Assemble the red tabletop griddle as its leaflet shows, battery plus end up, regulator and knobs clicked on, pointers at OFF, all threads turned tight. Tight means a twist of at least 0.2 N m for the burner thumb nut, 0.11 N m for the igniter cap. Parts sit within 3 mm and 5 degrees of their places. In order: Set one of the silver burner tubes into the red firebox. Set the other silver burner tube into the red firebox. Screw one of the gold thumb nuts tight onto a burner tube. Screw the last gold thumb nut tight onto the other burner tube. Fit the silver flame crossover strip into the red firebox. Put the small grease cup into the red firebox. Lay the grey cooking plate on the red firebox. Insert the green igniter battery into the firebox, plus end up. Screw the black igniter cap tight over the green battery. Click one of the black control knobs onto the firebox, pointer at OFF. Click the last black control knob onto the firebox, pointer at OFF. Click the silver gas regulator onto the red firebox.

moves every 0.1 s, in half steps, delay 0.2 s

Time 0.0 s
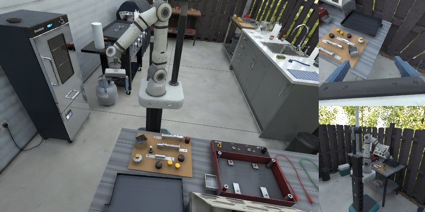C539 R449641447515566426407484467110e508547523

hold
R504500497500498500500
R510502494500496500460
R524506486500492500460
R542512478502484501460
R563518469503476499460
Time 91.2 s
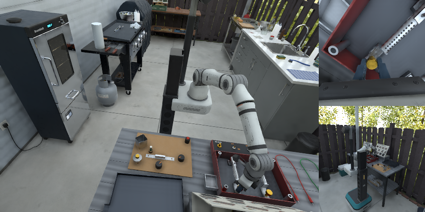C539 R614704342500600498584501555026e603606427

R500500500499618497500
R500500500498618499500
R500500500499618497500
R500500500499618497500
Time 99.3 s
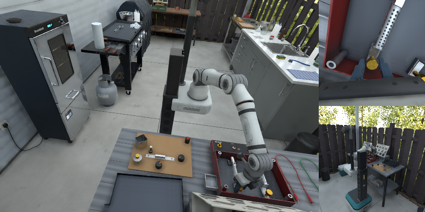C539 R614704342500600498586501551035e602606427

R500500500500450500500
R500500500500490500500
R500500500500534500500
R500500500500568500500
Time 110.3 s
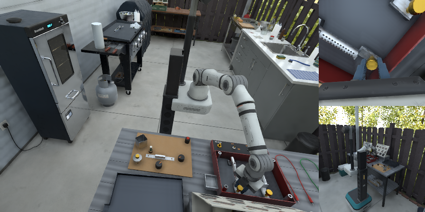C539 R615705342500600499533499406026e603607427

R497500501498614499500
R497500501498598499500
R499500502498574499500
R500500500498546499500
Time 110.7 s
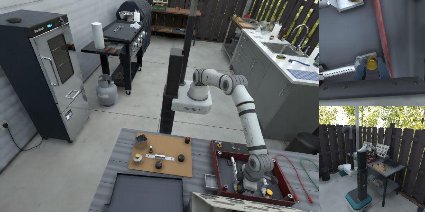C539 R614705342500600499455499410026e602607427

R500500500500524500500
R500500500500516500500
R500500500500514500500
R500500500500514500500
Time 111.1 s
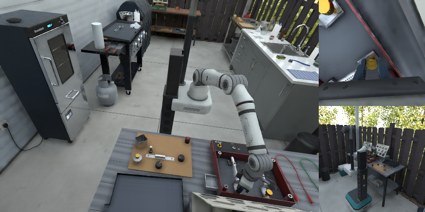C539 R614705342500600498436499423026e602607427

R500500500500514500500
hold
hold
R501500498498522499500
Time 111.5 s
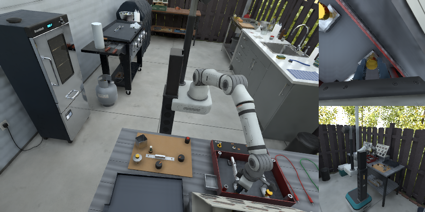C539 R614705342500600499430499428026e602607427

R501500498498540499500
R500500500500544500500
R500500500500538500500
R500500500500524500500
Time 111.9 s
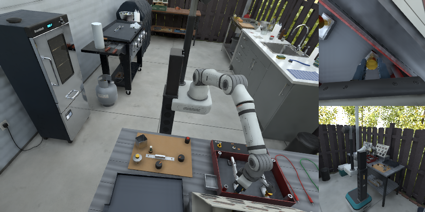C539 R614705342500600498416499445026e602607427

hold
hold
R500500500500502500510
R500500500500502500509
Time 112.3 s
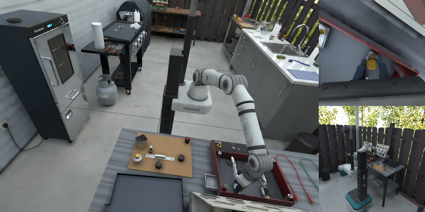C539 R614705342500600498411500454026e602607427

hold
hold
R500498500
R500492500
R500482500500498500500
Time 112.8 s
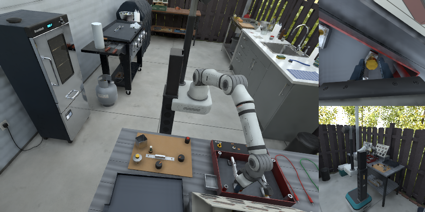C539 R614705342500600498411500455035e602607427

R500466500
R500452500
R500438500
R498432499499500502500
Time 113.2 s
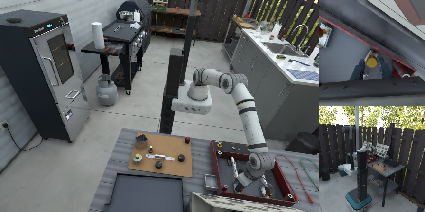C539 R614699342500600498411500454035e602603428

R490438494495492504500
R480450491493482505539
R462462486487470511500
R446474481484458516500
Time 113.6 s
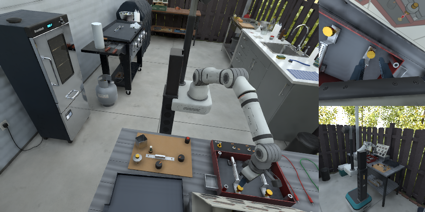C539 R613686342499600496413497450035e601597432

R435486484481448522500
R427492487482442524500
R423494494484438528500
R420496499488438530500
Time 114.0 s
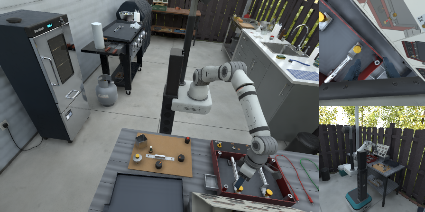C539 R603681338491598484432482429059e599592435

R421496506490440531500
R418496511492440530500
R419496519494440531500
R417498522494440531500
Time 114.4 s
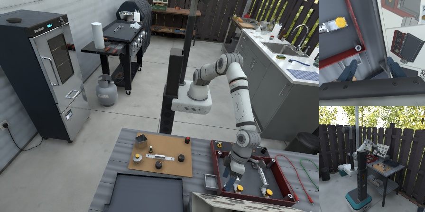C539 R583680338480592465482462409074e591582442

R415498528496442532500
R416498535497444530500
R417498543496448528500
R415498549495452525500
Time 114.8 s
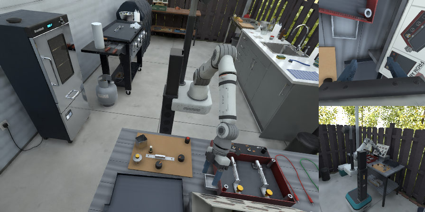C539 R565680344477585452533460414074e583575448

R425498548494460522500
R436498544495470518500
R453498535497480514500
R474498522498490508500
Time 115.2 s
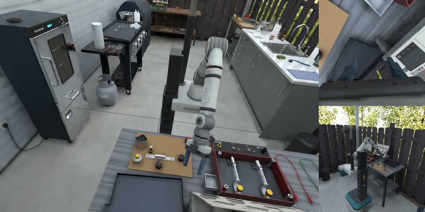C539 R549679353480579442563465431074e576571454

R492500509
hold
R500500500500500500500
hold
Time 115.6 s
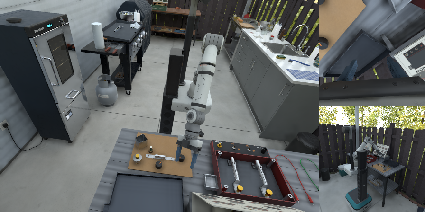C539 R543679358481577439572468438074e572569458

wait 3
R500498500
R498498503
R495498509500498500500
R486502522498494503500
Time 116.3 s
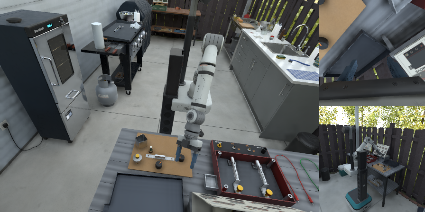C539 R543679358481577439572468438074e572569458

R471508539498490508500
R457518556497486514500
R449530570495482520500
R443542578498476524500
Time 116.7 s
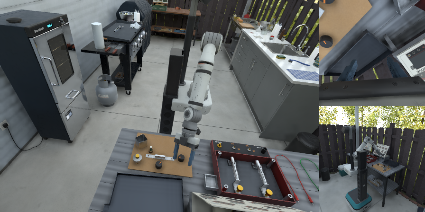C539 R538680364483576437577471443074e569567461

R443548578501470523500
R448556572502464524500
R455560569502460524500
R464556560501464519500
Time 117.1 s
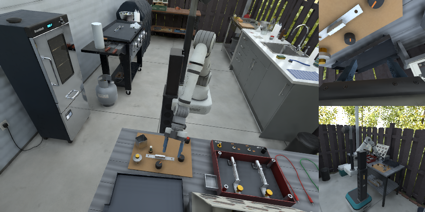C539 R527688379482572433588482457074e562568463

R473550552501470514500
R482536536501478510500
R490524522500486504500
R496510511
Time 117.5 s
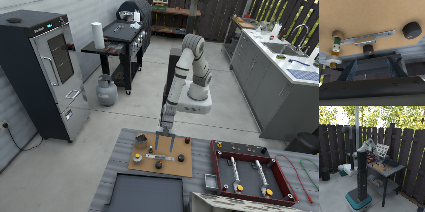C539 R519700392489571430598497482074e549574463

hold
R500500500502500501500
hold
hold
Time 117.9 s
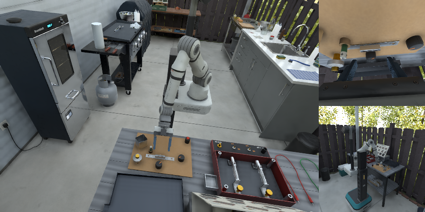C539 R518704395492570429599499488074e545576464

R499504497
R498510495
R498518492
R497524489
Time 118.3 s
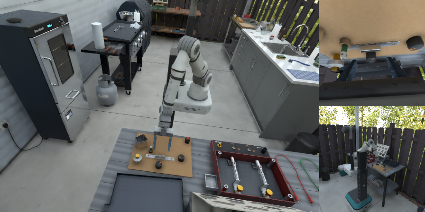C539 R517704395492571430599500488074e544577463

R498530487
R496530486
R499528490
R499524490
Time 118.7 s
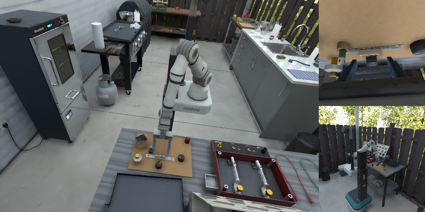C539 R517709392492571430599500488074e543581460

R499518493
R500512496
hold
hold
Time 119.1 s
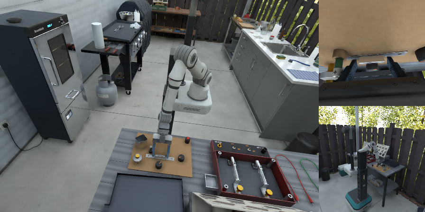C539 R516715390492571430599500488074e541586456

R500500500500500500460
R500500500500500500460
R500500500500500500460
R500500500500500500460
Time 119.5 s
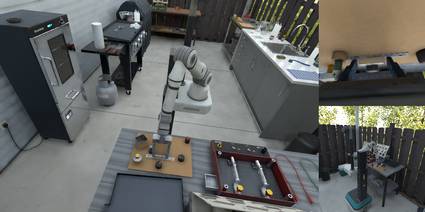C539 R516715390492571430599500488068e541586456

R500500500500500500490
R501500498500500500490
R501498498500500500490
R500492500
R500482500
R503468499
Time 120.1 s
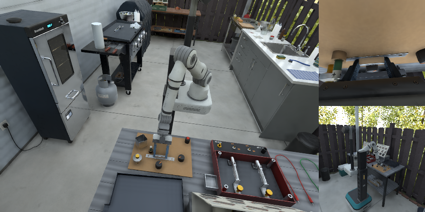C539 R516715390492571430599500488059e541585456

R505456498
R520448497
R538446494
R560450488
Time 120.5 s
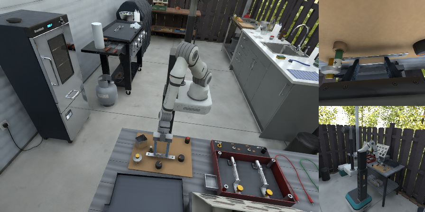C539 R517707390492571430599500488059e545579460

R579458485
R593468486
R598476484
R598482484
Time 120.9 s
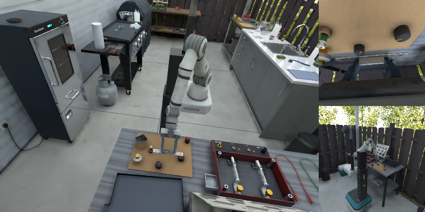C539 R532697387491571430599500488059e558570462

R600486485
R600488485498500499500
R598488484
R598488484500500500500
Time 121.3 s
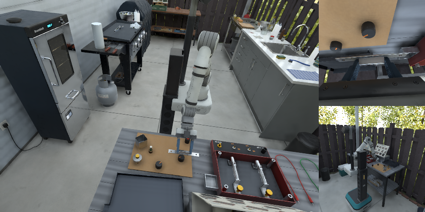C539 R554693384492571430599500488059e572567461

R598490484
R598490484
R598488484
R598488484
